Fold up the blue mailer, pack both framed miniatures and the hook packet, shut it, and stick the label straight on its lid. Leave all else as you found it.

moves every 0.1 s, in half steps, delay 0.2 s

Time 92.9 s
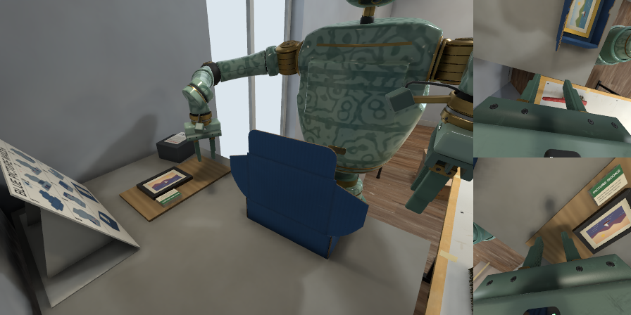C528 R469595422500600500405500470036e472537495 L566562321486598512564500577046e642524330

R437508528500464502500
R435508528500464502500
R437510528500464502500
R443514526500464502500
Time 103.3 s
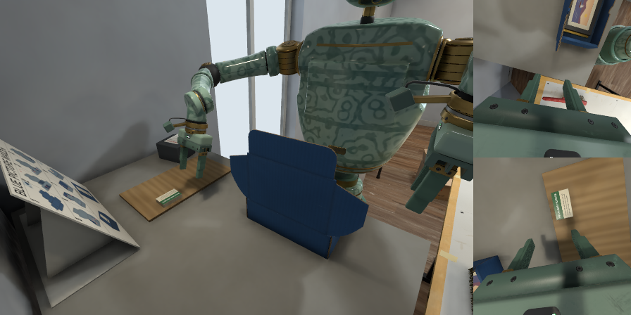C528 R456598403478595476427500568073e472538489 L566562321486598512564500577046e642524330

R437526478
R474536491496500504500
R494524496
hold
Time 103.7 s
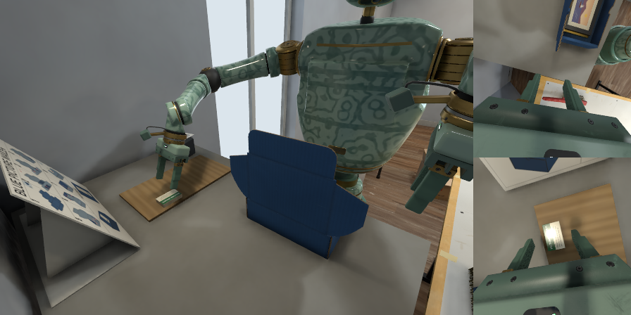C528 R440602397472591471428500569073e472541484 L566562321486598512564500577046e642524330

hold
hold
hold
R504518500
R506536500500498500500
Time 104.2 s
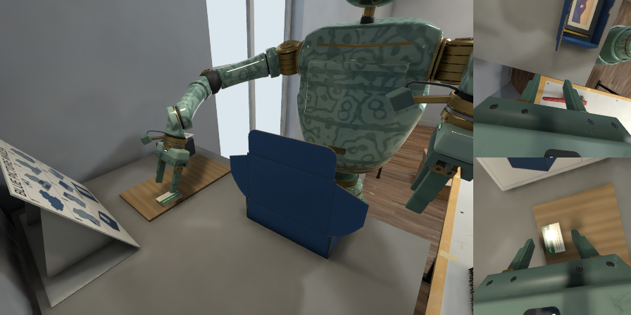C528 R439605397471591470428500569073e472543483 L566562321486598512564500577046e642524330

R506540502
R506534502
R504526502
R502518502
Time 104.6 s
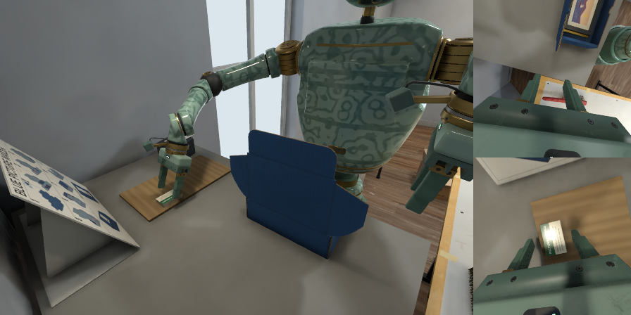C528 R440611397471591470427500569073e473546483 L566562321486598512564500577046e642524330

hold
R500500500500498500500
R502500500500498500462
hold
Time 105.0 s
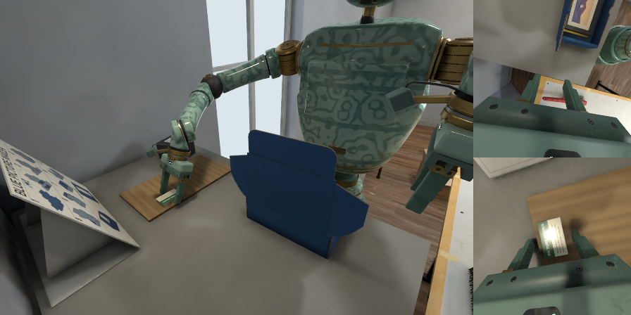C528 R440616397471591470427500569073e474547482 L566562321486598512564500577046e642524330

hold
R500498500
hold
hold
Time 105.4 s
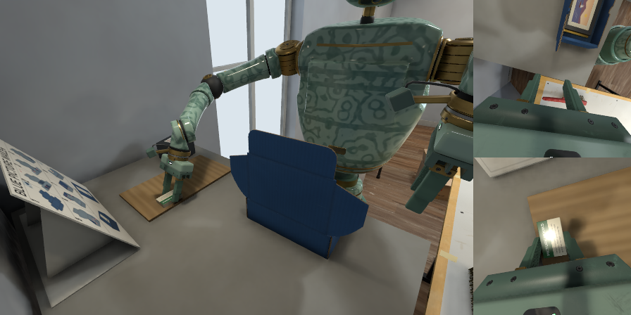C528 R440616397471591469427500568043e474548482 L566562321486598512564500577046e642524330

R500498502500500500490
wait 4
R502488500
R502474500
R508456494
R520438485
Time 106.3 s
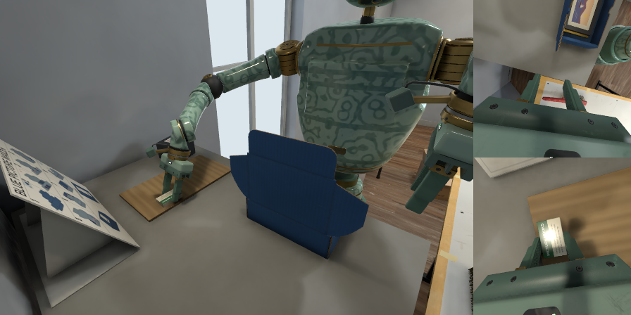C528 R440615397471591469427500568043e473547482 L566562321486598512564500577046e642524330

R537428479500498500500e492466494
R555428480
R572450504500496500500
R585476530
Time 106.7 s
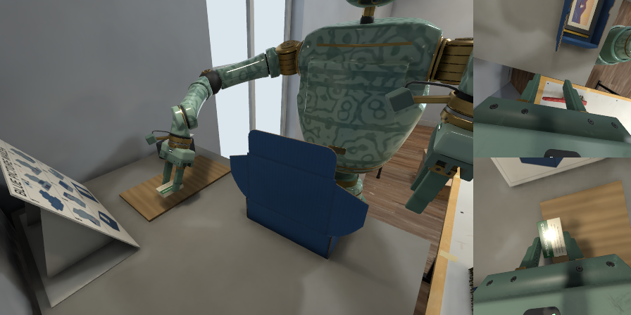C528 R443604395471591469427500568043e472542482 L566562321487598512564500577046e642524330

R591492547
R592498551502496498500
R590502551
R591502549
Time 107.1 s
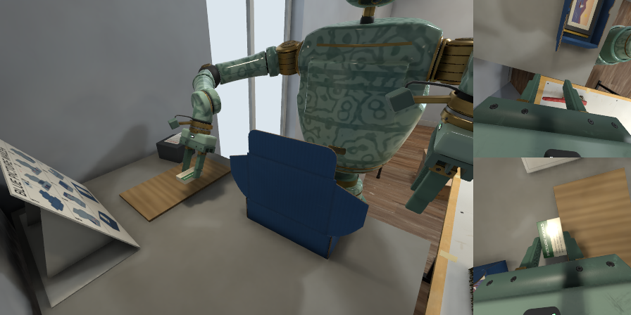C528 R462595399471590468425500566043e472538489 L566562321486598512564500577046e642524330

R595502541500498498500
R597502525500496500500
R592502491
R587500455
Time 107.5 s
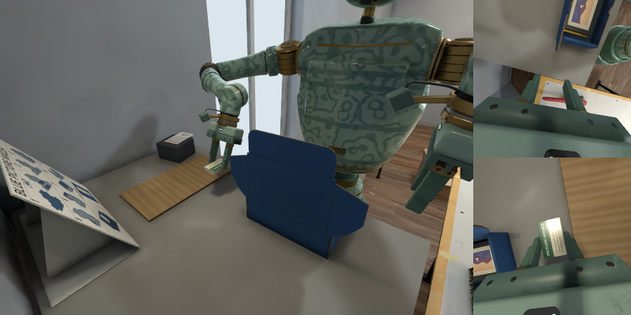C528 R482595409472590467424500565043e472538495 L566562321486598512564500577046e642524330

R584500438e503512386
R580500436
R580498436
R580498436
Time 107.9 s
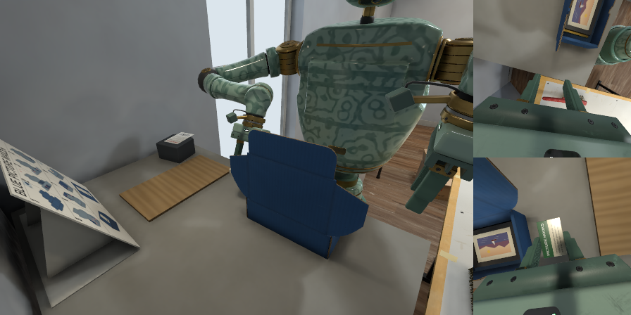C528 R501595402473590467423500564043e472542478 L566562321487598512564500577046e642524330

R578498436
R578500434
R578500432
R572502434
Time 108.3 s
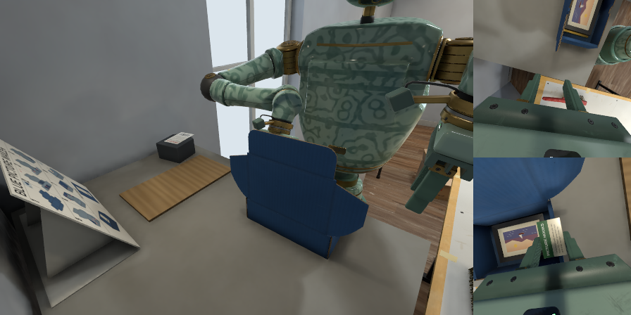C528 R519595388472591468423499564043e479543453 L566562321487598512564500577046e642524330

R548506443
R525510453
R507506474
hold
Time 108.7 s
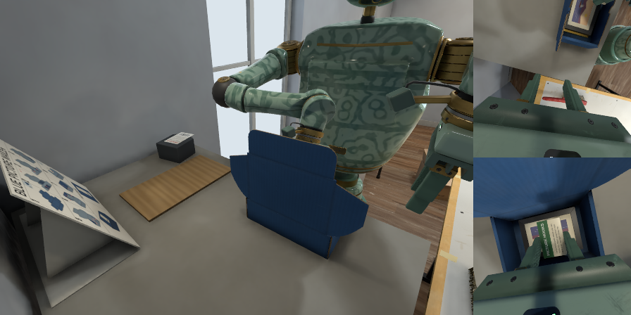C528 R534596373472591468423499564043e491543434 L566562321486598512564500577046e642524330

hold
R500500502
R500502502
R500512500
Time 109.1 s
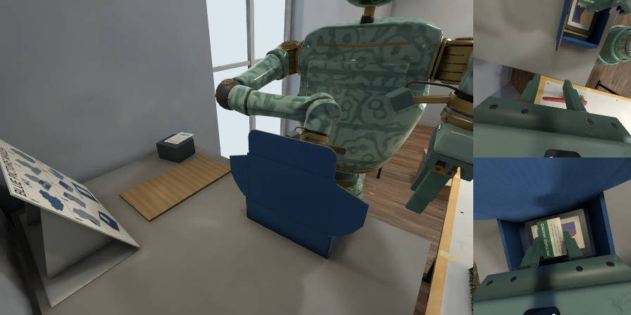C528 R535597370473590467423500564043e493544433 L566562321486598512564500577046e642524330

R498526500
R498544500
R498554500
R498544502
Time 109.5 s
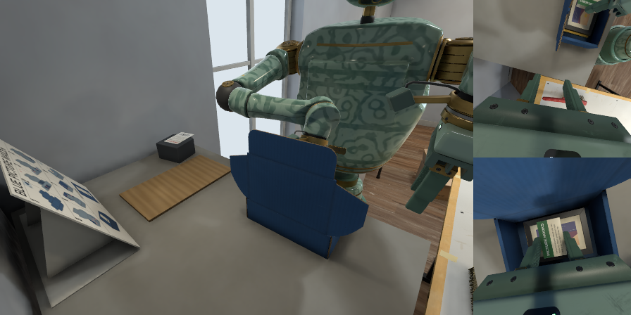C528 R535600370473591467423500564043e493547433 L566562321486598512564500577046e642524330

R500528502
R500516502
R502510502500500498518
hold
